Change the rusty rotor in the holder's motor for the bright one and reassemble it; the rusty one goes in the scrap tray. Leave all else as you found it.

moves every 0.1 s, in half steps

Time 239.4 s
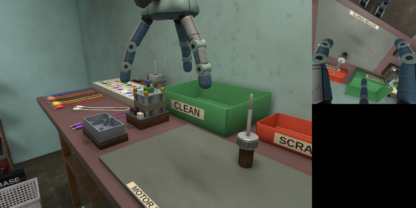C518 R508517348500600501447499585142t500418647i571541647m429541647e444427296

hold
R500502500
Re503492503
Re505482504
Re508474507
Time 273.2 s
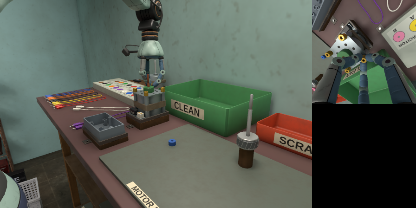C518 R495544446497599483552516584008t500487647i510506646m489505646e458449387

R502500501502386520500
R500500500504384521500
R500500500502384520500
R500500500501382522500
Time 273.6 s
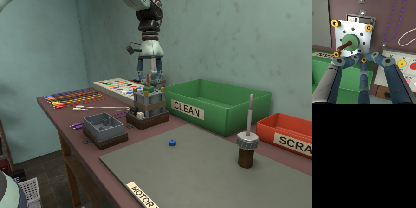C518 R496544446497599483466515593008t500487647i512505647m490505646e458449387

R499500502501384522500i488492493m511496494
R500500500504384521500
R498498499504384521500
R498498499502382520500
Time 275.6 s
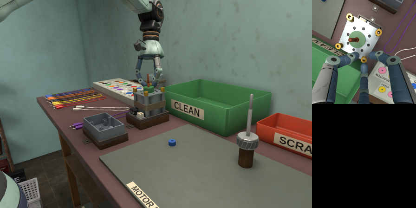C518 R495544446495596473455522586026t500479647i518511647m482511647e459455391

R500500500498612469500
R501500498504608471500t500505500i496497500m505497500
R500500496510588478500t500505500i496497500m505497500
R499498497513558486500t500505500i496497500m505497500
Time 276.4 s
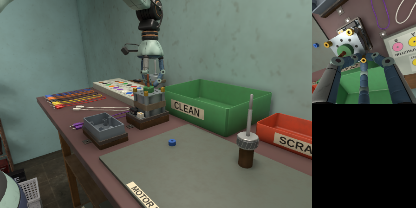C518 R495544446497598483534517592011t500486647i512506647m489507647e458449387

R500500500502492501500t500509497i492496495m511493494
R500500500503452508500t500508497
R500500500502408516500
R500500500502386520500t500508496i492496496m511494494
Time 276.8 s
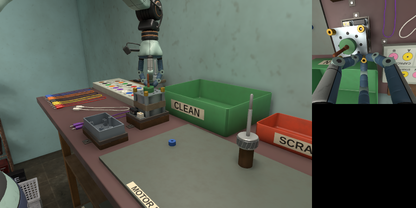C518 R495544446497598483489517598009t500487647i511506646m489506647e458449387

R500500500502384520500t500509496i491495495m512493493
R500500500504382521500t500510495i490494494m514493492
R500500500503382523500i489493493
R500500500501382522500
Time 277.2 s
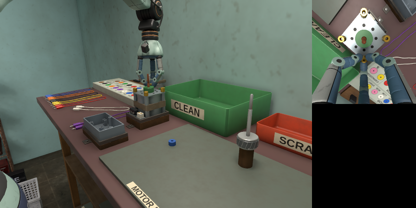C518 R495544446497598483415506553009t500488646i511506646m489506647e458449387

R500500500502384520500
R500500500504386521500
R500500500504382521500
R500500500502382520500
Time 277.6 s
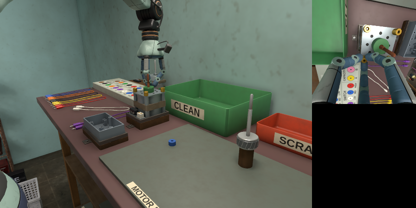C518 R495544446497599483405492470008t500488646i511505646m490507647e458449387

R500500500502390520500
R500500500502412516500
R500500500501444512500
R500498500500470504500
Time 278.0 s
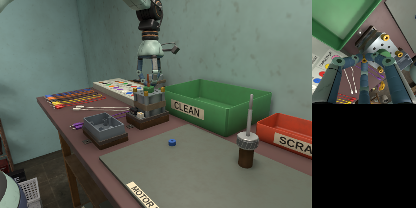C518 R495544446497598483437485424008t500489646i511505646m490507647e458449387

R501496498t500507497i490496495m511492494
R499496497500498500500t500506498i492497496m509493495
Rm510493494
R500498500t500507496i491497495m512493493
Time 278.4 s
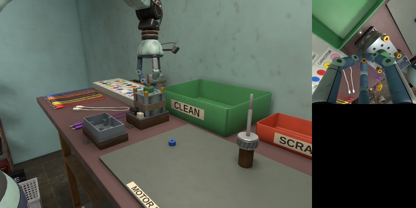C518 R495543446497598483439485422009t500488647i511506646m489506647e458449387

Rt500509495i489496494m513493492
R500496500t500508496i490496495m513493493
R501484498500502500500t500506497i492497496m511494494
R502470495500510500500m511493494
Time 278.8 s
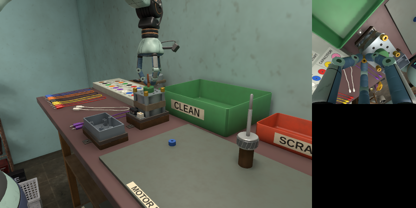C518 R496541446497598483438485423009t500488646i511506646m489507647e458448386

R508470477501540494500
R516482459502572486500
R521492446503594484500
R522498440505604485500t500507496i490497495m513492492
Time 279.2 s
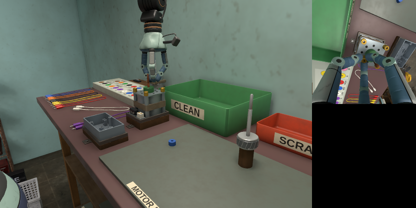C518 R499538437497599486405493469009t500488646i511506646m489507647e458441380

R523502438505608485500t500508496i489496494m514491491
R524502436505610485500t499509496m515491491
R525502439504610486500
R525502439503612488500
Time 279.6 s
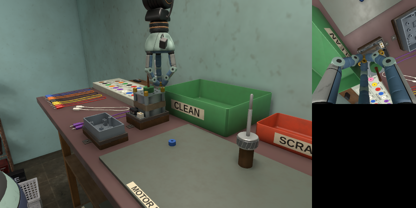C518 R504538423499600492413503549008t500489646i511506646m489507647e458434370

R523502438504610491500m514491491
R523502438506612492500
R525502439506612492500
R525508439505610493500
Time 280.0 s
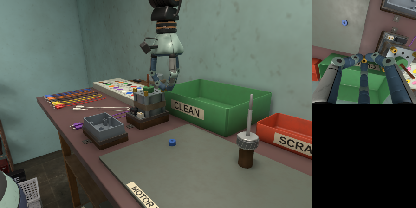C518 R510539410499600497478503597008t500489646i511506646m489507647e459429362

R523526438504608495500
R520550445503598497500
R513580466503562499500
R506600485501526498500
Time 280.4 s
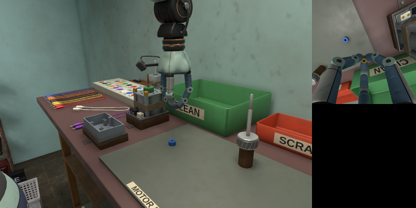C518 R513552400500600500535500594008t500489646i511506646m489507647e463430359

R501596498501506498500
R499580502
R500556500500500500500
R500536500t499506497i492497496m511493494
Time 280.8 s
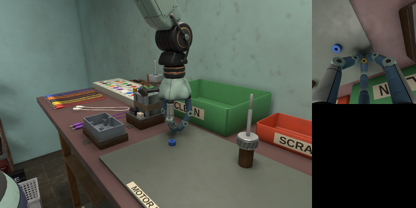C518 R513568400500600500537500593008t500489646i511506646m489507647e470438364

R500516500t500502499i497499499m504498498
Rt500499500i501501500m499501500
Rt500497500i503502500m497502500
Rt500495500i504502500m496502500
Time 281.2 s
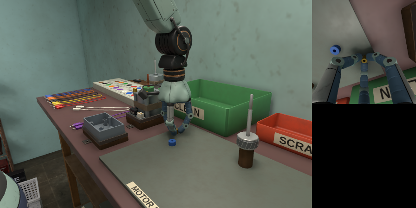C518 R513569400500600500537500593013t500486646i513507646m488508647e471439365

Rt500491500i507504500m492504499
Rt500493500i505503500
Rt500496500m495502499
Rm499500500
hold
Ri500500501
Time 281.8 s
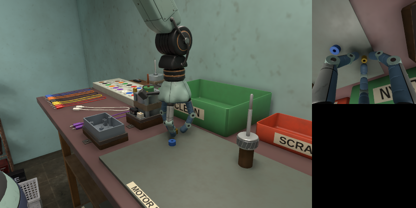C518 R513569400500600500537500593027t500479646i518510646m481511646e471439365

hold
hold
R500484500
R499466502500506500500
R491448505503530499500
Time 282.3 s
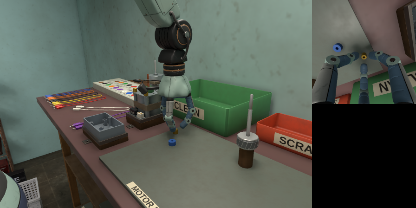C518 R513564401500600500541500591026t500479646i518510647m482511646e469437364

R484436512506558501500
R476440516508582501500
R472452520510598502500
R472462520509602504500
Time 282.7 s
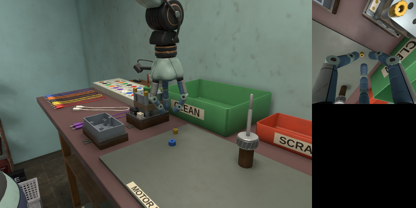C518 R508552404501600506587496549026t500479646i518510647m482510646e462429360

R473464521510604507500
R473464521512602507500
R472464520511602509500
R472464520512600512500
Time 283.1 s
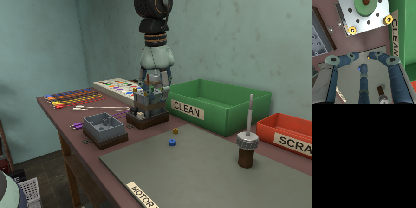C518 R502544409502599513597501475026t500479646i518510647m482510646e455424356

R472466520511602514500
R472466520512602516500
R472466520512600516500
R473466521512600518500
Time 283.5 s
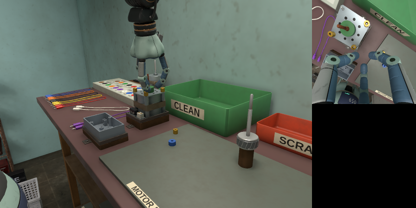C518 R496536414504598520552516416026t500479646i518510647m482510646e449419353

R473470521513598521500
R476492525512586518500
R482514527511572516500
R490530522506542511500
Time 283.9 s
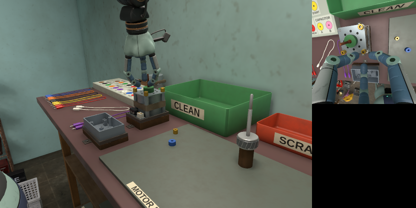C518 R491536419505596526494526404026t500479646i518510647m482510646e446418352

R499532513502514505500
R502522505
hold
R498500499
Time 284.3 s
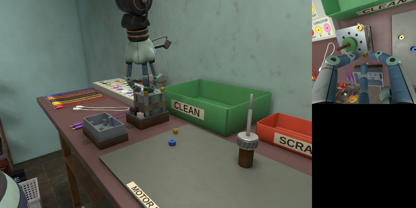C518 R491540420504596526492527404026t500479646i518510647m482510646e448420355

hold
R500502500500502500500
R502512501501514503500
R504522502501530507500t500504500i495497499m504498500
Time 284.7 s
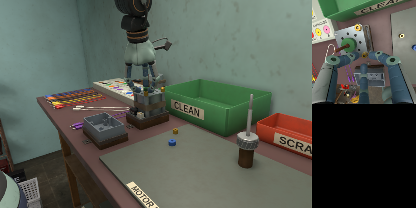C518 R491541420504596526484527405026t500479646i518510647m482510646e449420355

R505522504497542512500
R504516506494546513500t500504500i495498500m504498500
R500510504491544511500t500504500i496498500m504498500
R501502503487540510500t500504500i496498500m504498500
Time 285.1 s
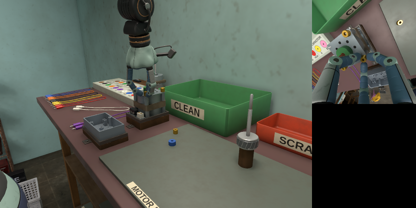C518 R492544421503598520452519414015t500484646i513507647m486508647e451423359

R501500503491524505500t500504500i496497500m504498500
Rt500504500i496498500m504497500
Rt500499500i499500500m501499500
Rt500503498i495497497m505497497
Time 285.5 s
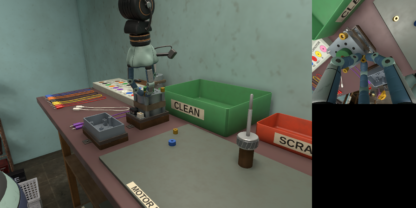C518 R492544421503598517446516417011t500485647i511506647m488507647e451424360

R500500500500492500500t500507496i491494494m509495494
R500500500499452493500i492495495m508495495
R499500502498408484500
R499498502497388481500i492495495
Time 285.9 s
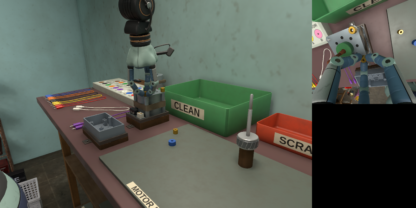C518 R492544421503598517489518402009t500486646i510506646m490506646e451424360

R499498502495384481500t500508496i491494494m508495495
R499500502495384481500t500509496i489493494m509494495
R499500502497384481500i489492493m510494494
R499498502497384481500i489491493
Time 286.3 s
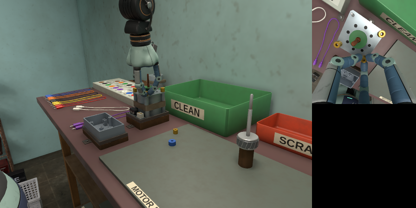C518 R492544422503599517570510429008t500487646i510507646m490506646e451424361

R497498501497384481500
R497500501497384481500
R497500501497384481500
R497500501497384481500
